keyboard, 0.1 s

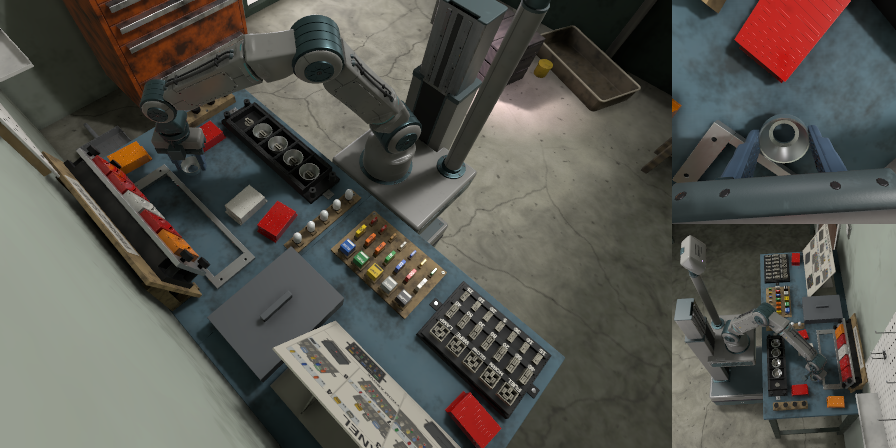R -343 839 613, 0 100 0, 100 0 0, 52. Base. Camera 873, 4 88 47, 100 -5 0

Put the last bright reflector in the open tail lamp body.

> d1 r24 w3 q1 x7
